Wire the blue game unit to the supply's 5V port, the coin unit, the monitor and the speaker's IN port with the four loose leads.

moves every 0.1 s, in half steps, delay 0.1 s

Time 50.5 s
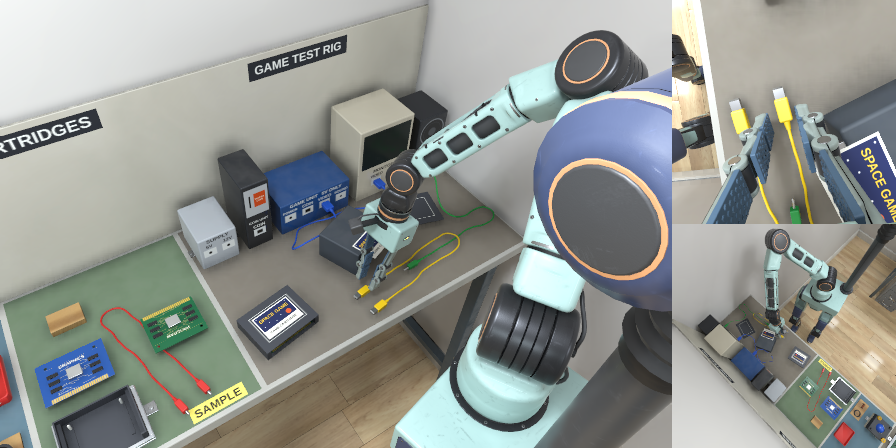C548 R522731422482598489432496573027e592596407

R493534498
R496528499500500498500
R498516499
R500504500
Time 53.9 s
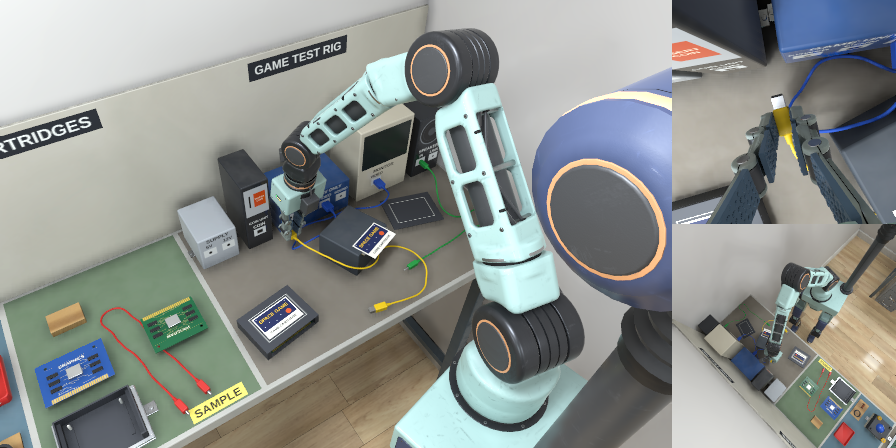C548 R479722449487598515579501561015e539592400

R551502551
R552506539
R543512527
R525520517
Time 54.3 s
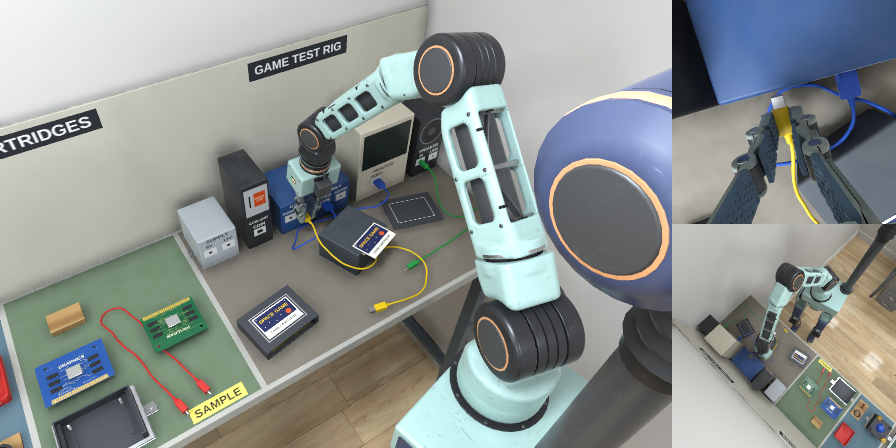C548 R488723461487598517583501555015e543594405

R511522510
R503516505
hold
hold
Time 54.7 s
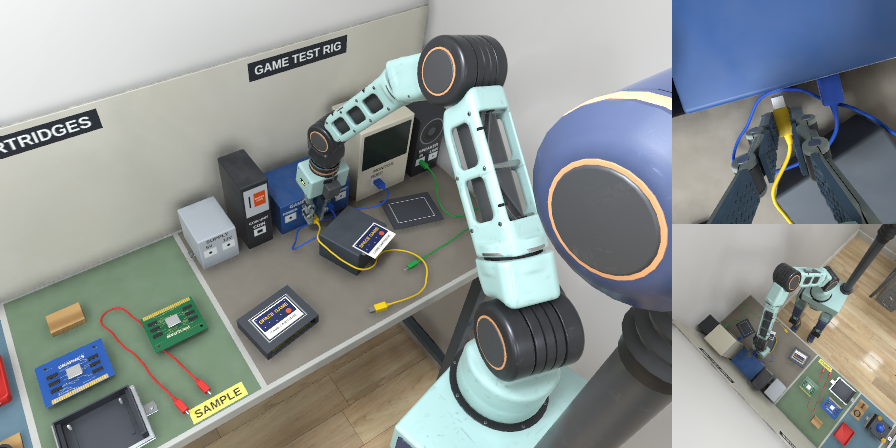C548 R491727463488598517583501555015e544596407

hold
R501502504500500498500
R502502508
hold
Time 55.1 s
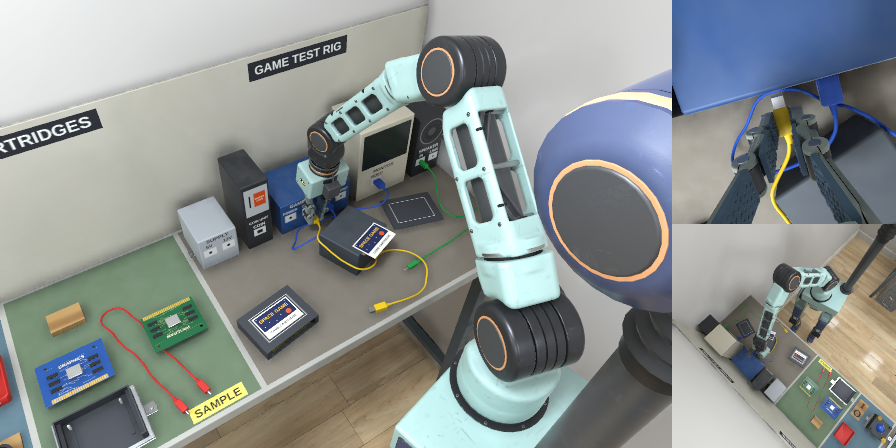C548 R492727464488598517584501555015e544596407

hold
hold
R496500507
R493502514
R489502521
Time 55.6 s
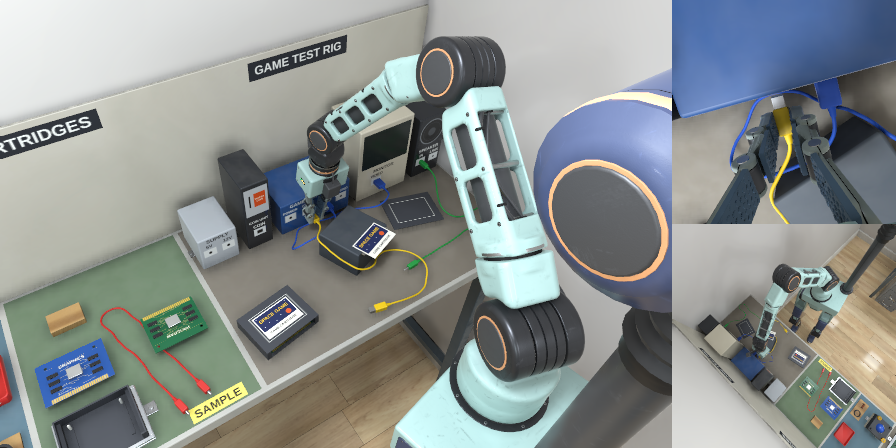C548 R492727465489598517584500555015e544597408

R484498527502500501500
R481498531505500503500
R481498531
hold
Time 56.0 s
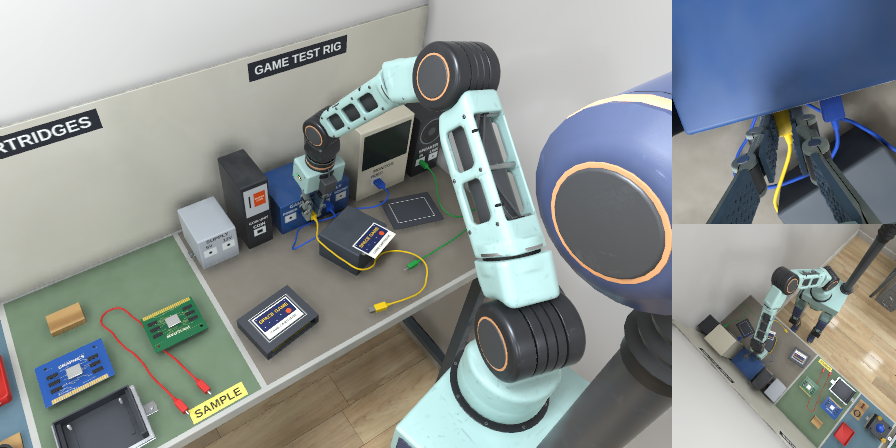C548 R490727468489598516584501555015e543600410

hold
R488498519
R493500512505500503500
R497500505
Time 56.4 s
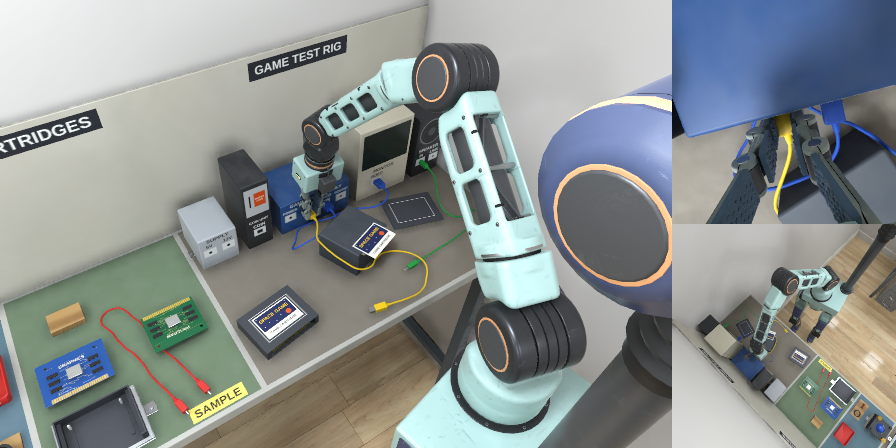C548 R490727468489598516583500555015e543600410

R502500500502500501500
R502500500
hold
R502500500
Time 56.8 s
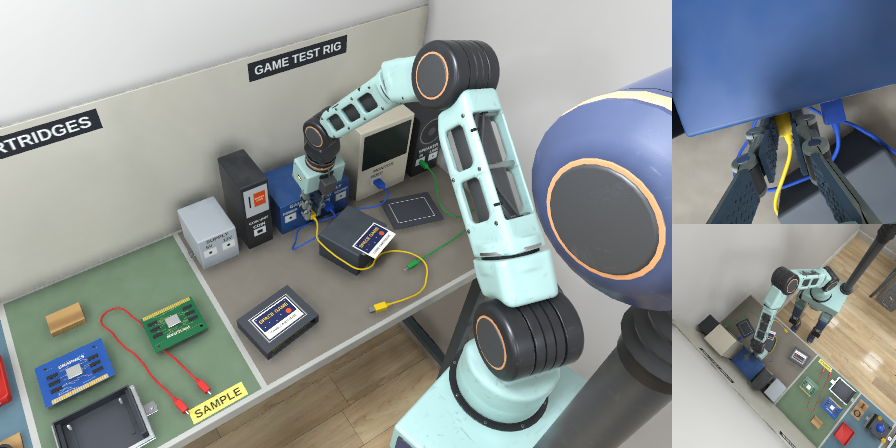C548 R490727468488598517584501555015e543599409

hold
hold
R500500500
R500500502500500500513
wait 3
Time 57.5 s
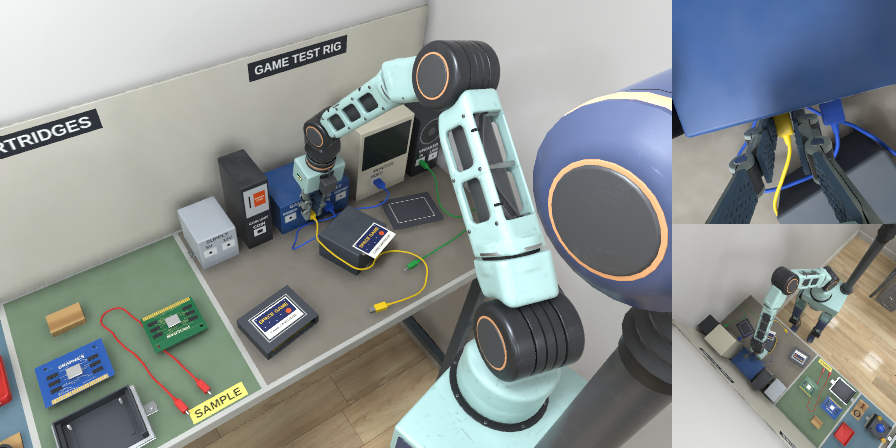C548 R490727468488598517584501555023e543599409

R498500499
hold
hold
hold
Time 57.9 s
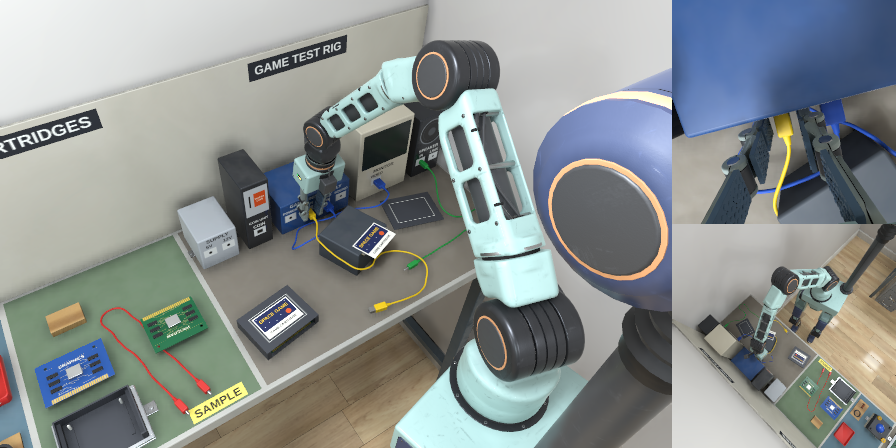C548 R490727468488598517584501555028e543599409

R504474493
R512448481500498500500e525462477
R521434466500492500500e537448466
R530436452502482500504e548442458
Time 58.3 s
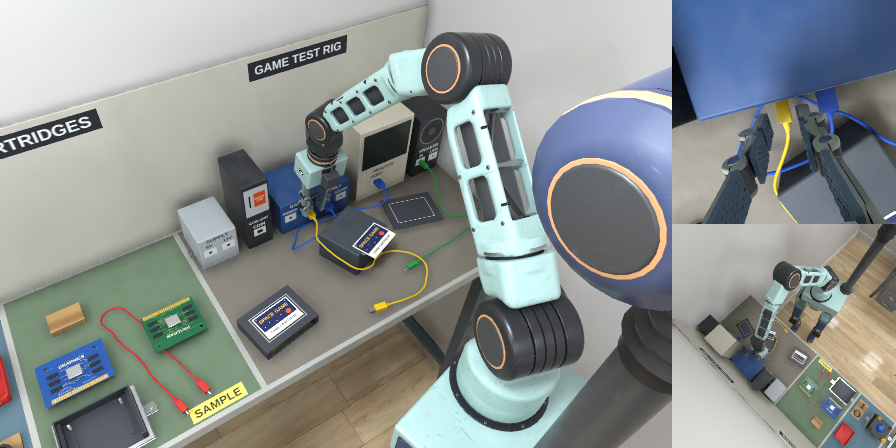C548 R491720465488598517583501556028e546595407

R539452429502464501500e563442454
R549470410503446503506
R555482405503438505500
R560488406501436506500
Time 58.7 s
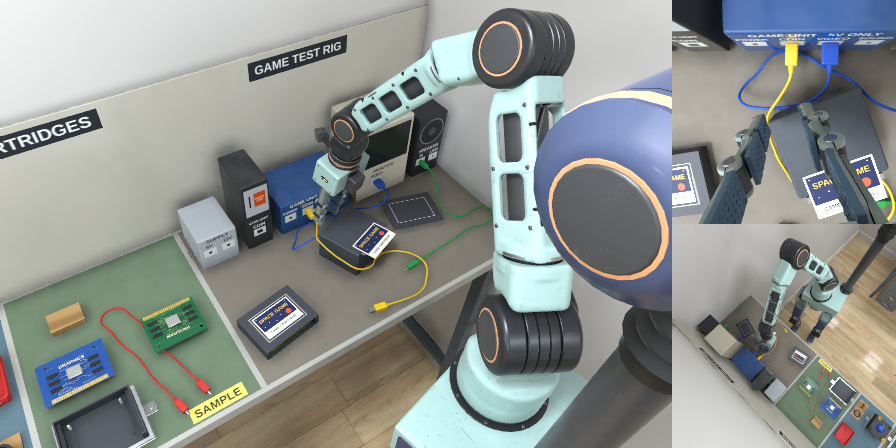C548 R500710449481597515562500579034e559582396

R567498412499434506500
R572506421499436506500
R575512427499434506500
R575514429498434507500e620530496
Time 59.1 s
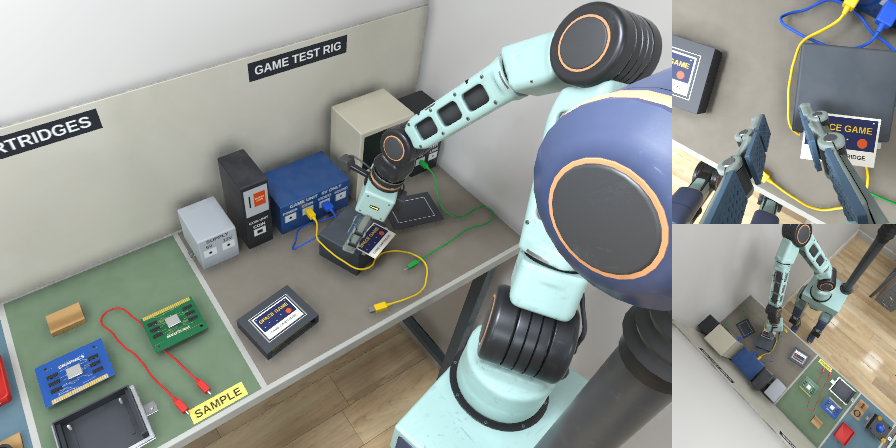C548 R515710430472596506517499598034e579578389

R576514432496436507500e622540495
R573516437497440505500e607542493
R551538449497452505500e569544512
R529560466497468503500e531544536
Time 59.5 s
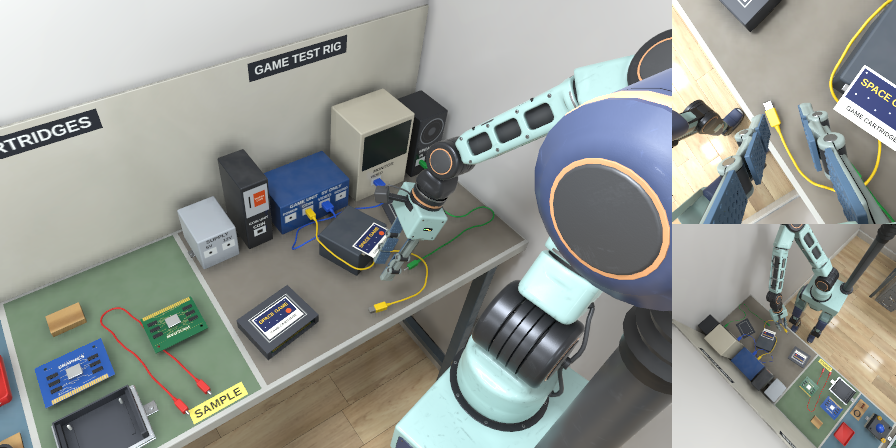C548 R532713415468594491471499596034e604584387

R510562483e502534543
R502548493500496498500
R500526498
hold
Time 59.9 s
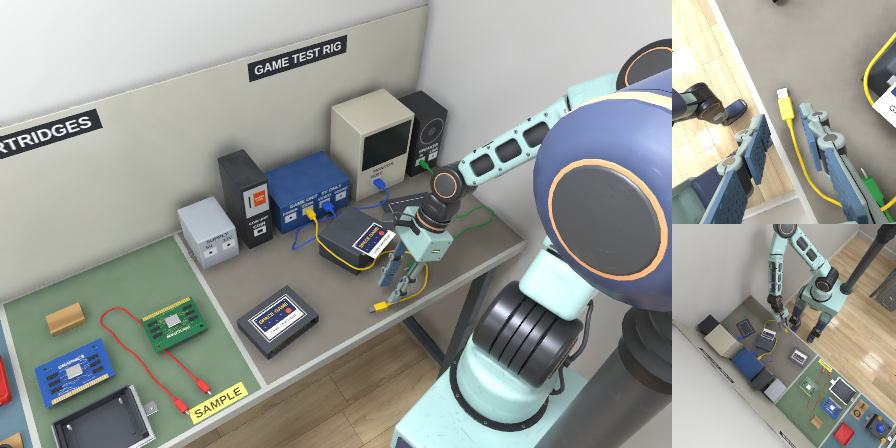C548 R534726412468594487461500592034e607592395

R500500500
hold
R498504500
R494518499500502500500
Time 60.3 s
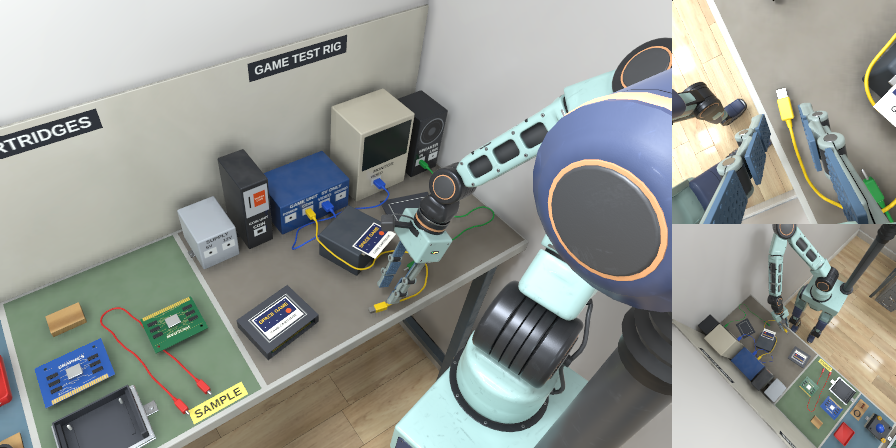C548 R534726412469594487461500592034e606592395

R487534497
R487538497500502500500
R491534498
R496530499
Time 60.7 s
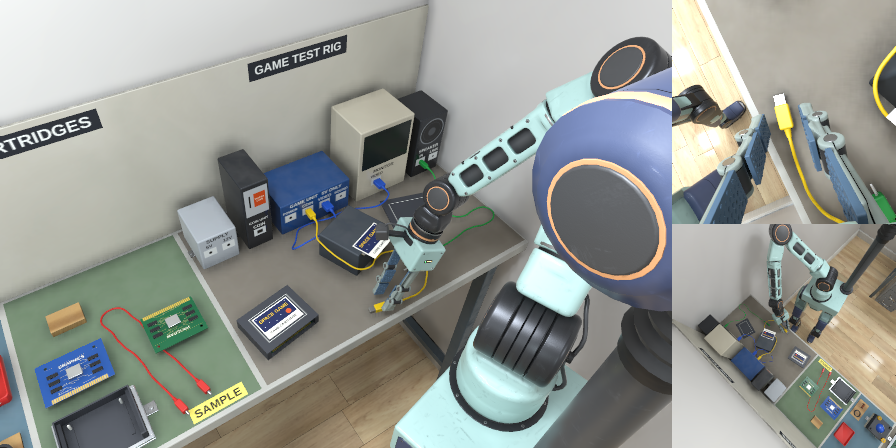C548 R531733411468594487462500593034e602595401

R498524500
R500514500
hold
hold
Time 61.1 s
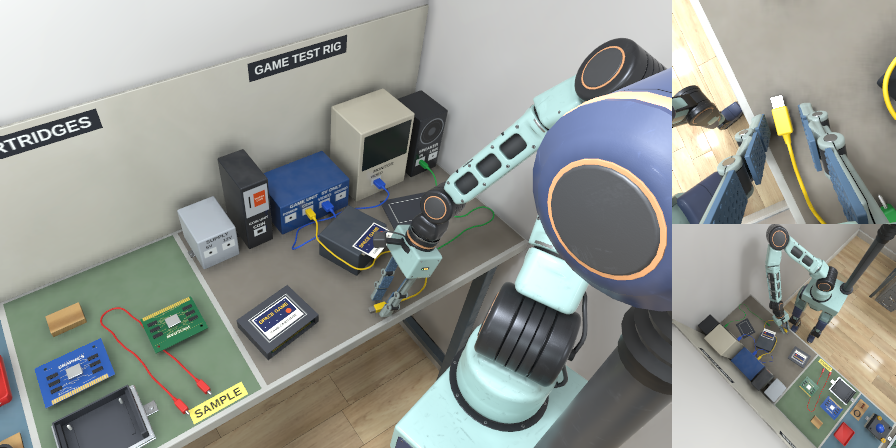C548 R531737411468594487463500593034e599598405

R500500500500500500466
hold
hold
hold
